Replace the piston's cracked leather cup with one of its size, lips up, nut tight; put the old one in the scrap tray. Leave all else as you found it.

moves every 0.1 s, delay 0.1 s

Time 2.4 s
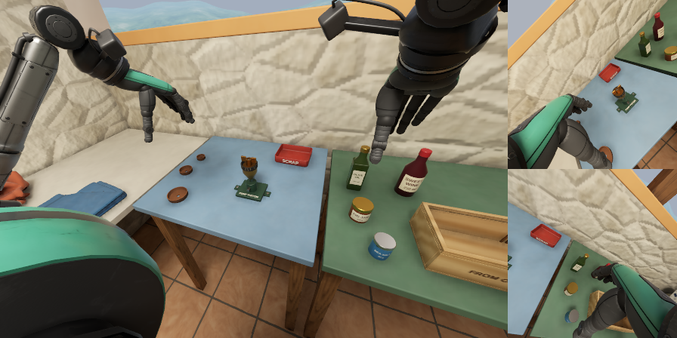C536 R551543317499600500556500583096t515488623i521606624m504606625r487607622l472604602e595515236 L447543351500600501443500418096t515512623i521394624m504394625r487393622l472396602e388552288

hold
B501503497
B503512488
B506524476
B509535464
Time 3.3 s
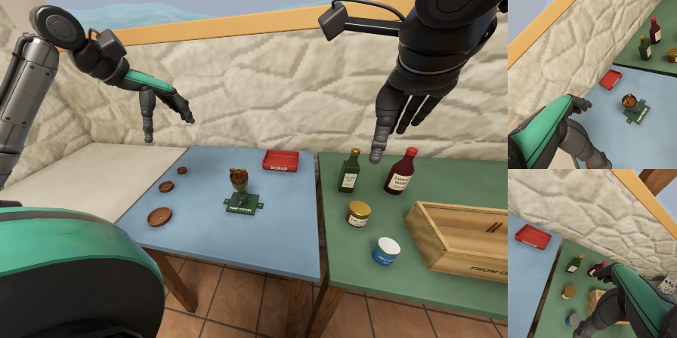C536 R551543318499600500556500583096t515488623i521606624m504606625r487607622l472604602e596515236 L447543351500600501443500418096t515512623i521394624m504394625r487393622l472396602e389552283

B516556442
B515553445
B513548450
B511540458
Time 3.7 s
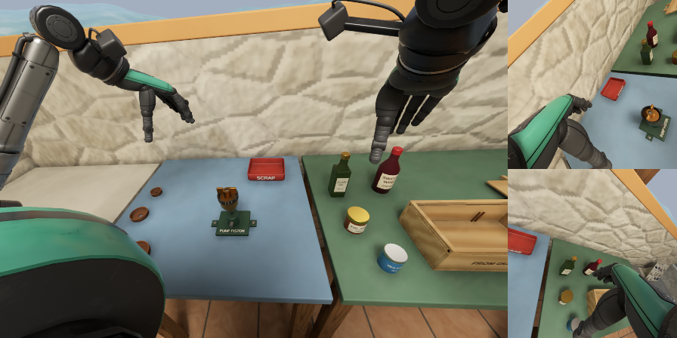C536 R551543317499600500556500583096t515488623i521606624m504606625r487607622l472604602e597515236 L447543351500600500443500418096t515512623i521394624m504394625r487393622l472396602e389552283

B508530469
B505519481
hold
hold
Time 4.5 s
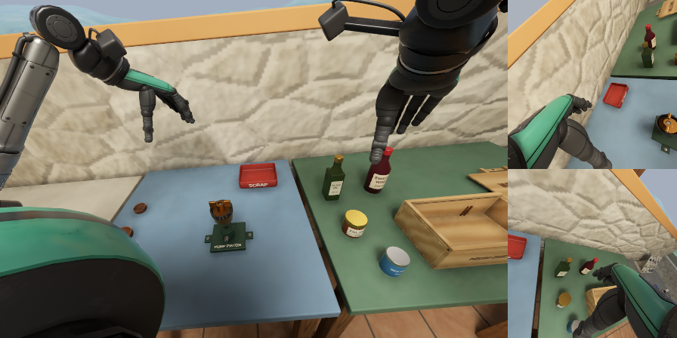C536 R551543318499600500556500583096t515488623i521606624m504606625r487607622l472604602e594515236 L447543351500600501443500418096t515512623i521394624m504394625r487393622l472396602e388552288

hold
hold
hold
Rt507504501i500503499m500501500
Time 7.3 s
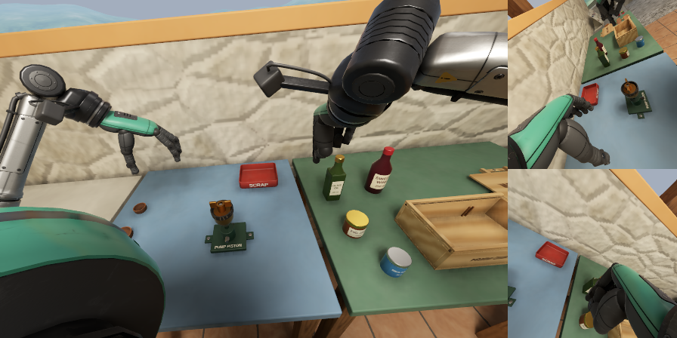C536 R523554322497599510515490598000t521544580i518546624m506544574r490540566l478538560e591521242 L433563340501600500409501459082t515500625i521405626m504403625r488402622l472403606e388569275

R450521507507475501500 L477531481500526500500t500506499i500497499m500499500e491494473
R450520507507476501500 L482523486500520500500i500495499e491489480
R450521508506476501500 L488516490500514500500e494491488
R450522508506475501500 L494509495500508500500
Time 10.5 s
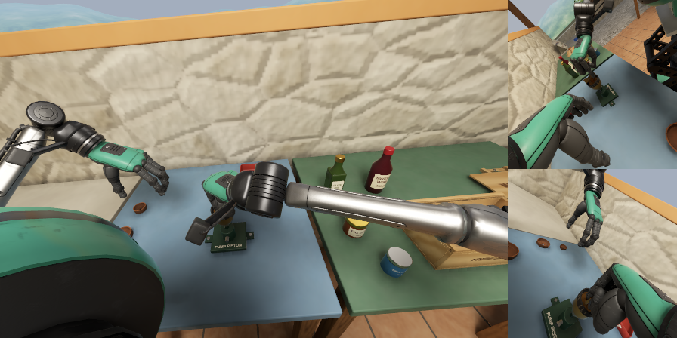C536 R471584320479595524437469571000t521544580i517551625m506544574r490540566l478538560e574543256 L423576332501600500400501497086t515504624i521402625m504403625r488402622l473406607e385567262

R516499523
R503500526i499500500
R490499523
R480499513i499502501
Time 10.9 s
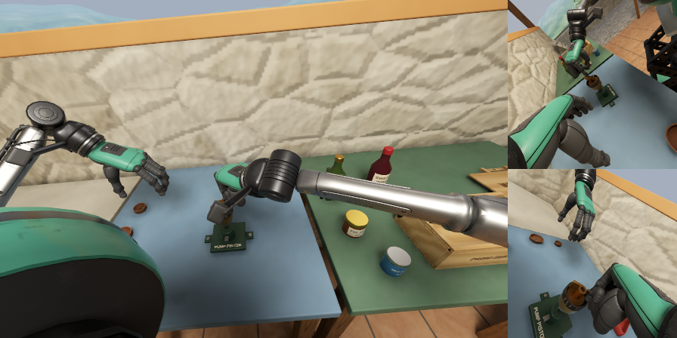C536 R475584328479595523437469571000t521544580i518544623m506544574r490540566l478538560e575541256 L423576332500600500400500497086t515504624i521402625m504403625r488402622l473406607e384567263

R475499502i499504501
R478499488i499505502
R486499479i499504501
R499500475
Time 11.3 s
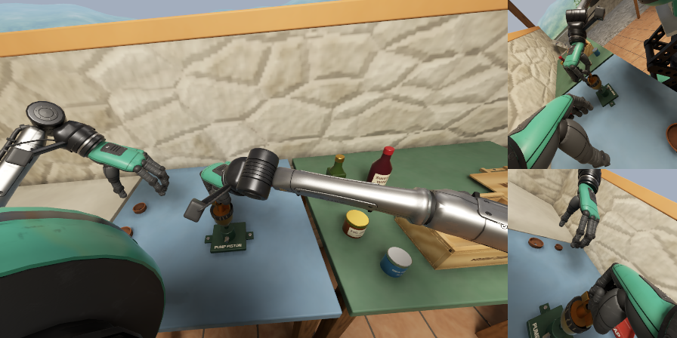C536 R467583327480595523437469571000t521544580i517549625m506544574r490540566l478538560e568541259 L423576332501600500400501497086t515504624i521402625m504403625r488402622l473406607e385567262

R511500478i499501500
R520500487
R525499499
R523499513
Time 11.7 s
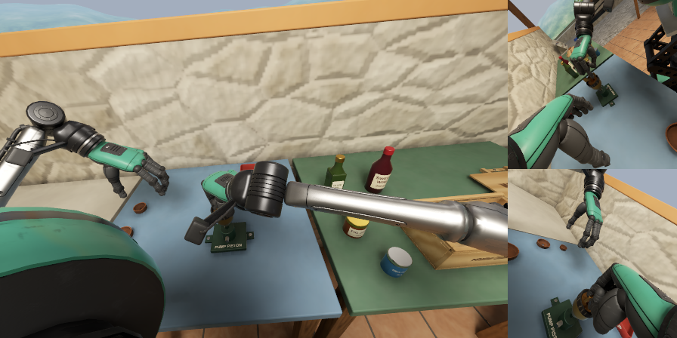C536 R471583320479595523437468571000t521544580i516555626m506544574r490540566l478538560e574542256 L423576332501600500400501497086t515504624i521402625m504403625r488402622l473406607e385567263

R520499526i500496499
R506500528i500499500
R492500525
R479499513i499500500
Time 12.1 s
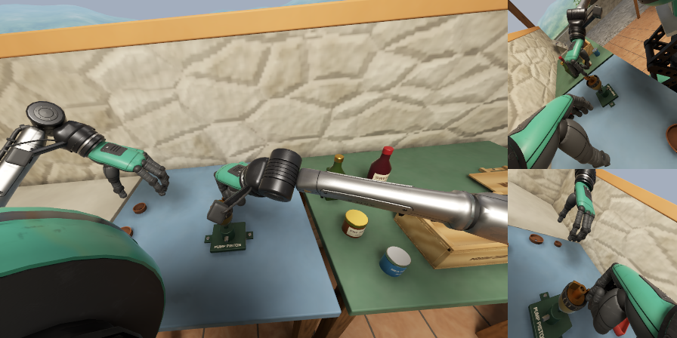C536 R475583328479595523437469571000t521544580i518544623m506544574r490540566l478538560e575540256 L423576332500600500400500497086t515504624i521402625m504403625r488402622l473406607e384567262

R474499501i499503501
R478499488i499504501e489505504
R486499479i499504501
R499499476
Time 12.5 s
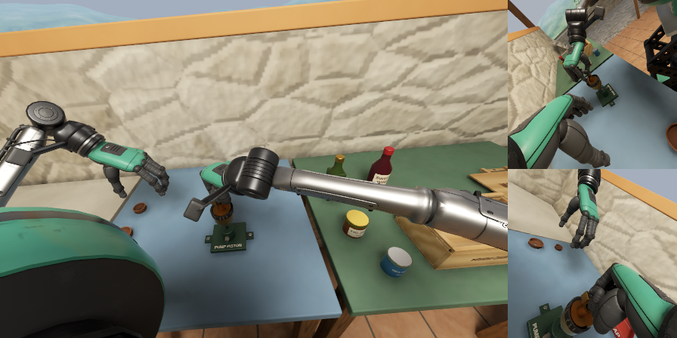C536 R467583327480595523437469571000t521544580i517547624m506544574r490540566l478538560e568541259 L423576332501600500400501497086t515504624i521402625m504403625r488402622l473406607e385567262

R511500478i499501500
R520500487i499500500
R525500498
R523499512i500497499
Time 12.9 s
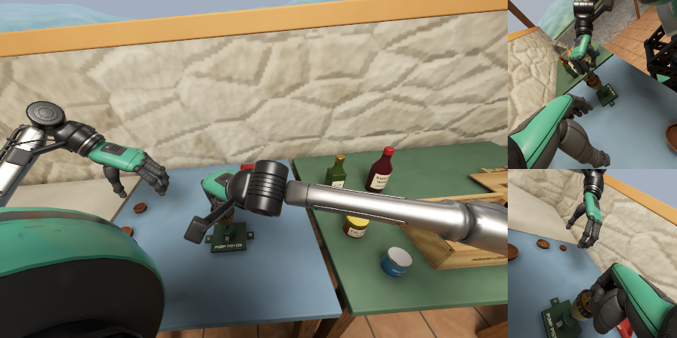C536 R471583320479595523437468571000t521544580i516554626m506544574r490540566l478538560e574542256 L424576332501600500400501497086t515504624i521402625m504403625r488402622l473406607e385567263

R520499525i500496499
R506500528i500498499
R491500525
R479500514i500498499
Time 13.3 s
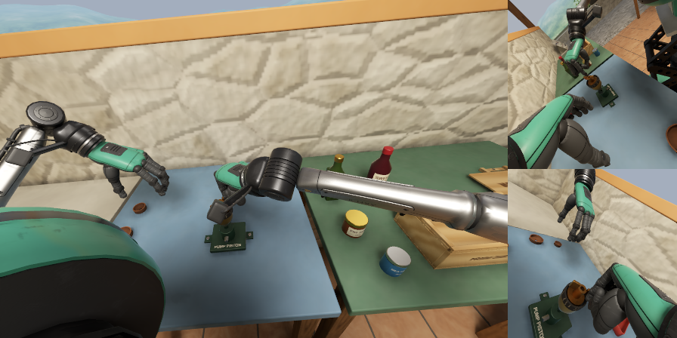C536 R476583328479595523437469571000t521544580i518544623m506544574r490540566l478538560e575540256 L423576332500600500400500497086t515504624i521402625m504403625r488402622l473406607e384567262

R475499501i500500501
R479499488
R486499480i500499500
R498500476i500499499
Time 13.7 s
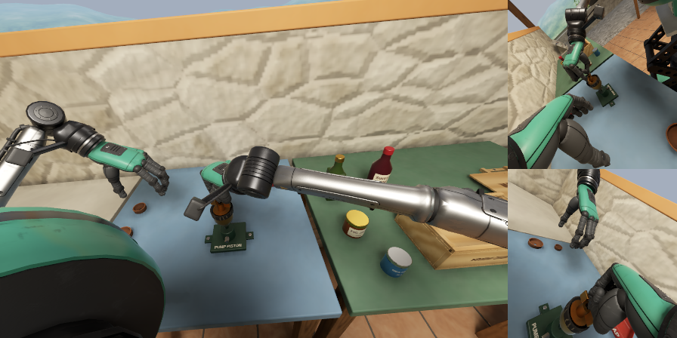C536 R468583327480595523437469571000t521544580i518544623m506544574r490540566l478538560e568540259 L423576332501600500400501497086t515504624i521402625m504403625r488402622l473406607e385567262

R510499477i500499499
R520499486i500499499
R524499497i500499499
R522499511i500499500
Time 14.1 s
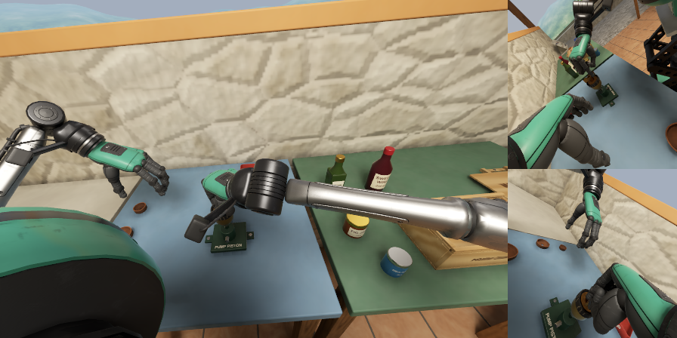C536 R472582320479595524437469571000t521544580i517548624m506544574r490540566l478538560e574540256 L423576332501600500400501497086t515504624i521402625m504403625r488402622l473406607e385567263

R516499521i501495498 L501500500
R504499526i500499500
R490500523i500497499
R480500513
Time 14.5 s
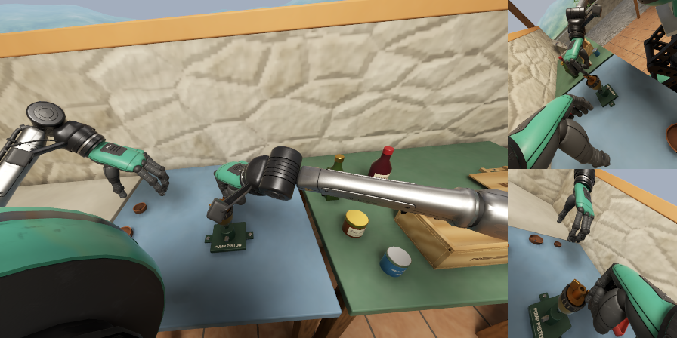C536 R476582328479595523437469571000t521544580i519541621m506544574r490540566l478538560e575539256 L423576332500600500400500497086t515504624i521402625m504403625r488402622l473406607e384567263

R476500502
R478500489i500501500
R484500479
R497499475i500501500
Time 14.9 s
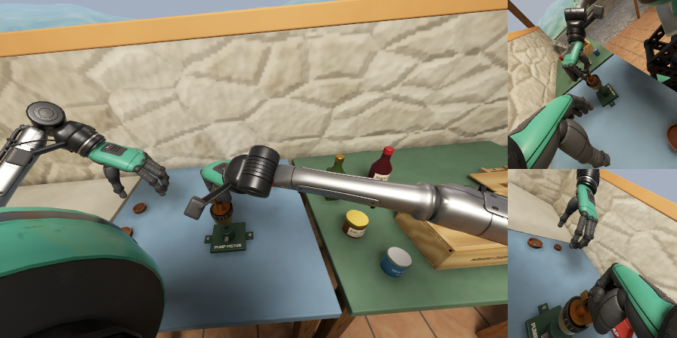C536 R468582328480595523437469571000t521544580i518543622m506544574r490540566l478538560e568539259 L423576332500600500400501497086t515504624i521402625m504403625r488402622l473406607e384567262

R510499477
R520499487i499503501
R524500498i499502501
R521500508i499503501
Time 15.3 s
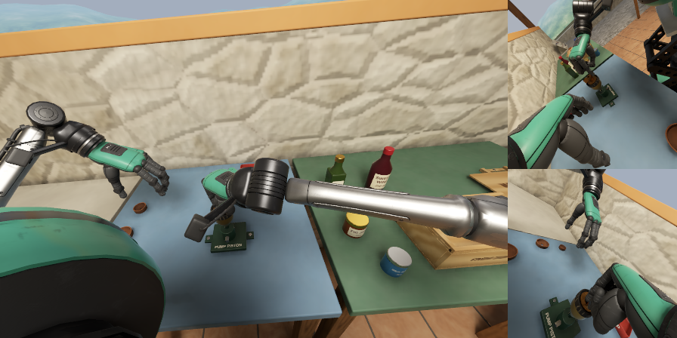C536 R471582321479595524437469571000t521544580i518544623m506544574r490540566l478538560e574539257 L424576332501600500400501497086t515504624i521402625m504403625r488402622l473406607e385567263

R514500514i499503501
R507500515
R501499512i499504501
R500495506i499503501
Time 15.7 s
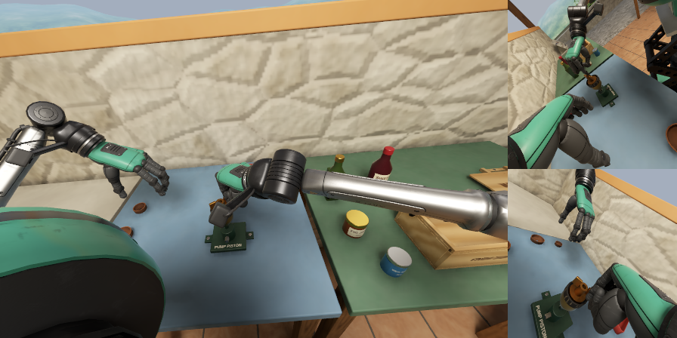C536 R477582325479595523437469571000t521544580i517547624m506544574r490540566l478538560e577538255 L423576332501600500400501497086t515504624i521402625m504403625r488402622l473406607e385567262

R501490500
R500485498499500499500i500496499
R498482498498500498500i500498500
R491486498493500493500
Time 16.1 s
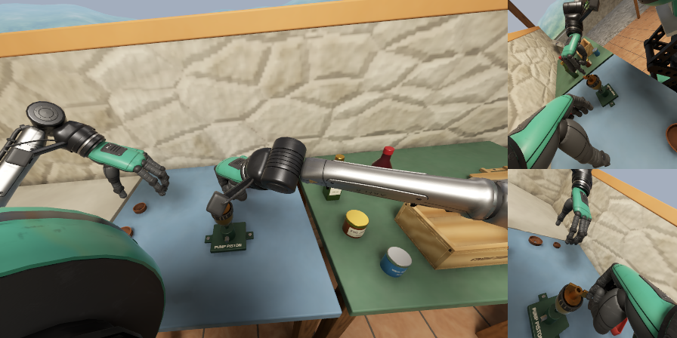C536 R477578326480595522437470571000t521544580i517548624m506544574r490540566l478538560e576536255 L423576332501600500400501497086t515504624i521402625m504403625r488402622l473406607e384567262

R484493498487500489500
R480497498485500487500
R482499498486500488500
R490499498492500492500
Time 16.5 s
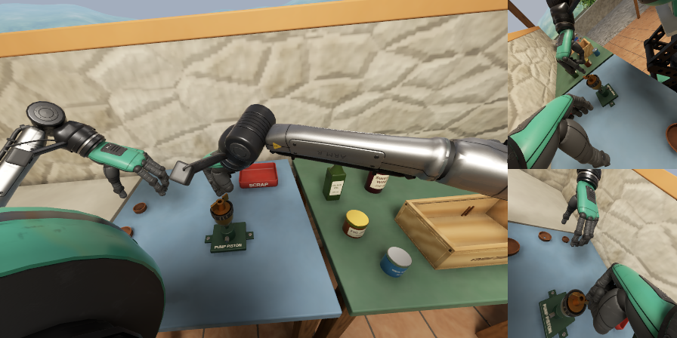C536 R472575325496600505434493575000t521544580i517548625m506544574r490540566l478538560e565529259 L424576332501600500400501497086t515504624i521402625m504403625r488402622l473406607e385567262

R497499498
hold
R501500500
Ri500501500
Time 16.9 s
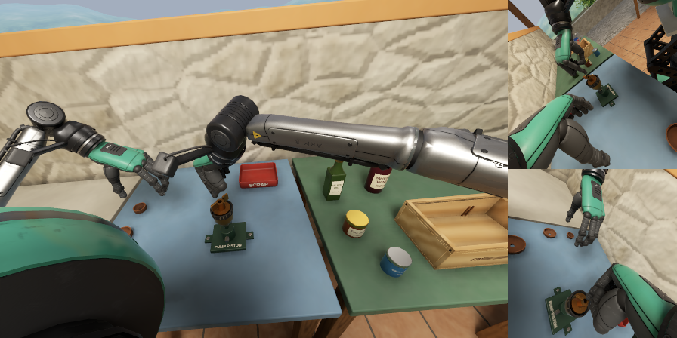C536 R470575324500600500434500575000t521544580i517548625m506544574r490540566l478538560e558527261 L423576332500600500400500497086t515504624i521402625m504403625r488402622l473406607e384567262

Rt500501508i499509503m500500504r500500501
Rt498492529i499527505m499503521r500498513l501499505
Rt496468543i499546503m498525543r499507537l500501527
Rt495449534i503547498m498548544r497544553l497525546
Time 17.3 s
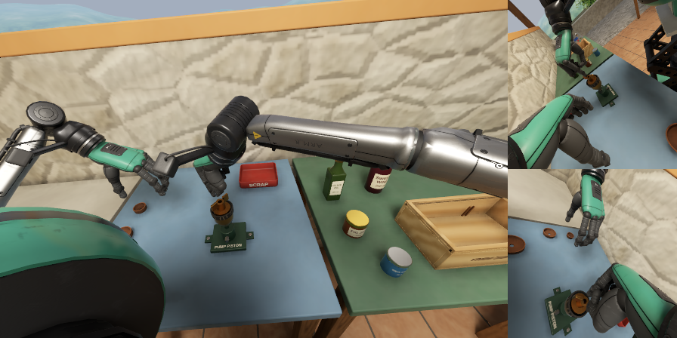C536 R470575324500600500434500575000t520542598i516562628m505544587r490538574l478537563e559527261 L424576332501600500400501497086t515504624i521402625m504403625r488402622l473406607e385567262

Rt496454516i503530497m499558529r498562542l493560539
Rt498471501i502518496r499553519l494560518
Rt499488498i503510497m500521501r500525502l498542496
Rr500513498l501513495
